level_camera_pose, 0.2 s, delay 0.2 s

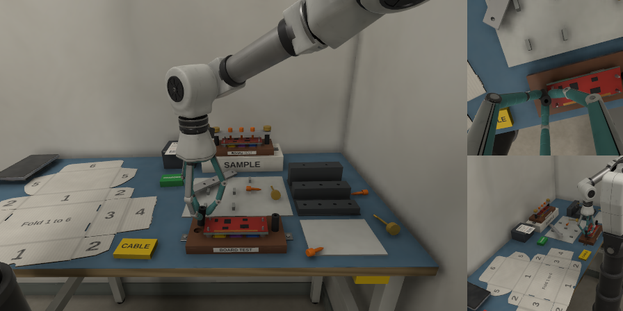R -89 370 511, -1 100 0, 69 1 -73, 13, tips 0 -13 199, 11 6 199, -11 7 199. Base. Camera 435, -2 41 91, 100 4 0
R478593378499600500569501427013t500500500i500500500m500500500 B500500500

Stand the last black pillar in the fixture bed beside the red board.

R476594375509598518568507427000t500509497i490494496m511493496
